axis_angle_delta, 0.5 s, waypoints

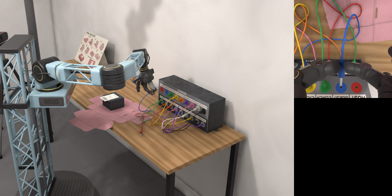R 651 194 166, 21 16 -96, -55 84 2, 6, tips 0 -17 159, 30 94 176, 0 12 161, -30 95 176. Base. Camera 611 -1929 1112, 1 91 -42, 100 -1 0

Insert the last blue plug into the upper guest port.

position: 3.8 2.3 -2.0; rotation: 0.02 -0.17 0.98 2.4; gripper: 0.0; thumb: 0.0 1.1 -0.6; index: 0.0 0.0 0.0; middle: 0.0 -1.5 -0.8; ring: 0.0 0.0 0.0
base: 0.0 0.0 0.0
